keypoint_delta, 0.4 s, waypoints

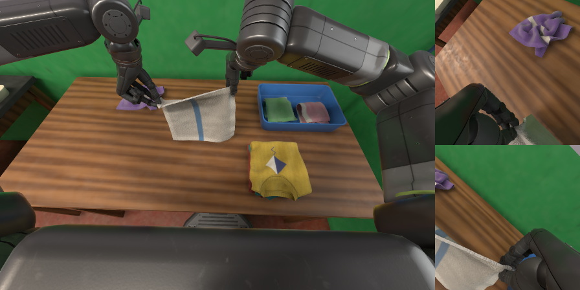R 43 300 357, 0 100 0, -8 0 100, 0, tips 14 41 125, 24 50 125, 6 51 125, -10 43 56, -22 42 51. L -191 337 351, 42 90 -8, 89 -43 -18, 0, tips 14 -37 124, 24 -48 125, 6 -47 126, -10 -43 56, -22 -42 51. Base. Camera 568, 0 86 50, 100 0 0

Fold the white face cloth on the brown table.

R479508506t505537480i493482492m498482489r500500500l501499501 L480507505t506467483i494517492m498517489r500500500l501501500
